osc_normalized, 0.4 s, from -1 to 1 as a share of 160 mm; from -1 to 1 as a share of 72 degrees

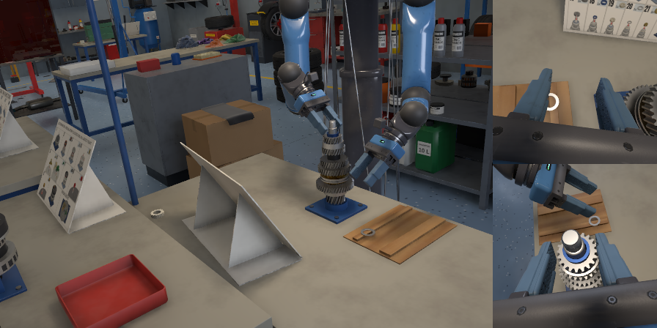R 509 -20 275, 44 63 -64, 82 -58 0, 50. L 628 86 169, 52 -57 -64, -74 -67 0, 55. Base. Camera 1784 224 695, -86 -35 -37, -34 93 -11

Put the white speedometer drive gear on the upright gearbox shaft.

[-0.101, -0.329, 0.090, 0.000, -0.002, -0.021, -0.30, 0.000, 0.000, 0.000, 0.000, 0.000, 0.000, -0.17, 0.000, 0.000, 0.000]
